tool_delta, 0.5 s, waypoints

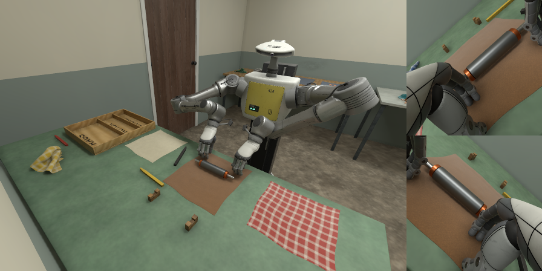R 44 573 807, -2 100 -2, -48 -2 -87, 38, tips 14 24 134, 25 78 135, 6 78 135, -11 78 132. L 195 573 691, -2 100 -1, 70 2 71, 38, tips 14 -24 134, 25 -78 135, 6 -78 135, -11 -79 132. Base. Camera 1410, 1 50 87, 100 -3 0

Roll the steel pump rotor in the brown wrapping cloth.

R500505502500500500484t500509498i500494499m500495499r500495500 L500494502500500500484t501490498i499505499m500504500r500506500 B500500500
